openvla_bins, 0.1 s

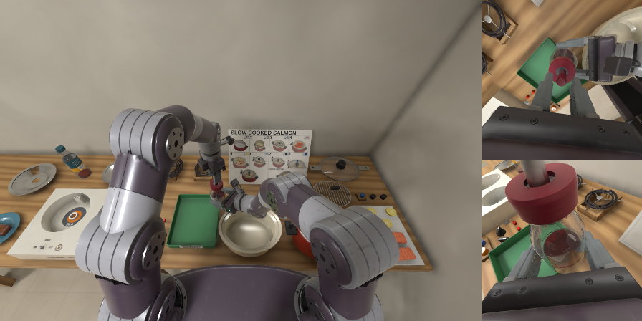R -94 156 846, -73 -5 69, 57 -60 56, 69. L -100 61 744, -1 65 76, 58 62 -53, 31. Base. Head 0 49. Camera 891, 0 -66 -75

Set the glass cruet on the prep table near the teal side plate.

128 128 128 128 128 128 159 122 124 123 133 131 117 84 128 128 128 128 128
